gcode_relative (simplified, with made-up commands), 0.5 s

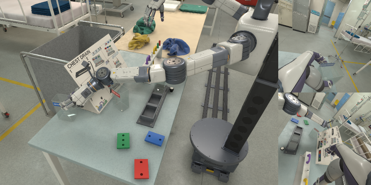R 539 210 351, 0 0 -100, 16 99 0, 96, tips 15 -12 123, 21 106 124, 4 106 125, -13 107 122, -28 104 102. L 639 830 125, 76 34 -56, 41 -91 1, 51, tips 15 -12 124, 24 -78 125, 6 -78 125, -10 -40 60, -21 -40 54. Camera -31 1167 724, 45 -63 -63, -81 -59 0

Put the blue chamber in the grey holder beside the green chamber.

T2 G91 G1 X-89.0 Y-34.8 Z16.5 A2.4 B3.3 C8.8 S35.7
T2 M100 (thumb) 0.4 -1.0 0.6
T2 M100 (index) 0.0 -1.0 0.7
T2 M100 (middle) -0.7 -1.1 -0.2
T2 M100 (ring) 0.1 -0.8 -1.5
T2 M100 (little) -0.2 -0.8 -1.0
